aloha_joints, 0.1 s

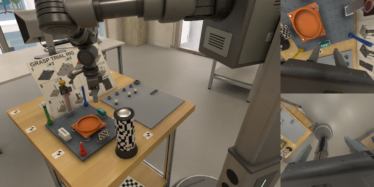R joints 134 35 -89 141 -76 42 -159, 329 -201 489, 0 0 -100, 0 -100 0, 110. L joints 81 82 -111 105 -61 -9 20, 340 558 126, 0 0 -100, 100 -2 0, 44. Torso joints 944. Base. Camera -428 604 601, 80 -28 -53, -34 -94 -1
[1.418, 1.428, -1.939, 1.839, -1.072, -0.155, 0.354, 0.40, 2.335, 0.615, -1.557, 2.459, -1.323, 0.736, -2.767, 1.00, 0.944, 0.000, 0.000, 0.000]

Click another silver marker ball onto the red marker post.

[1.422, 1.291, -1.983, 1.850, -1.043, -0.187, 0.495, 0.40, 2.337, 0.615, -1.557, 2.456, -1.324, 0.740, -2.770, 1.00, 0.943, 0.000, 0.000, 0.000]
